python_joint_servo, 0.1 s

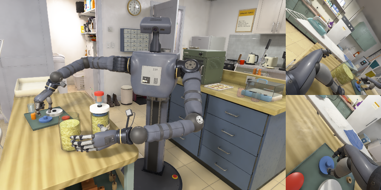R joints 100 106 -111 109 67 -46 29, 411 -562 62, 0 0 -100, 96 -29 0, 24, tips 15 20 125, 15 75 126, 6 44 74, -10 40 66, -22 39 60. L joints 45 13 -55 74 113 -25 17, 590 -138 119, -26 -96 -9, -97 26 0, 96, tips 15 22 118, 21 -116 119, 4 -116 119, -13 -117 116, -28 -114 95. Torso joints 682. Base. Camera 1146 287 502, -91 -29 -31, -32 95 4
right.servo_j([1.738, 1.844, -1.934, 1.897, 1.164, -0.801, 0.504])
right.gripper.move(0.024)
right.move_thumb(0.015, 0.020, 0.125)
right.move_index(0.015, 0.075, 0.126)
right.move_middle(0.006, 0.044, 0.074)
right.move_ring(-0.010, 0.040, 0.066)
right.move_little(-0.022, 0.039, 0.060)
left.servo_j([0.791, 0.234, -0.956, 1.292, 1.966, -0.430, 0.298])
left.gripper.move(0.096)
left.move_thumb(0.015, 0.022, 0.118)
left.move_index(0.021, -0.116, 0.119)
left.move_middle(0.004, -0.116, 0.119)
left.move_ring(-0.013, -0.117, 0.116)
left.move_little(-0.028, -0.114, 0.095)
torso.move(0.682)
base.move(0.000, 0.000, 0.000)

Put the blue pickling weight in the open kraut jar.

right.servo_j([1.720, 1.833, -1.965, 1.886, 1.138, -0.755, 0.531])
right.gripper.move(0.018)
right.move_thumb(0.015, 0.024, 0.125)
right.move_index(0.015, 0.070, 0.126)
right.move_middle(0.006, 0.044, 0.075)
right.move_little(-0.021, 0.039, 0.060)
left.move_thumb(0.015, 0.022, 0.117)
left.move_index(0.021, -0.116, 0.118)
left.move_middle(0.004, -0.116, 0.120)
left.move_ring(-0.013, -0.117, 0.115)
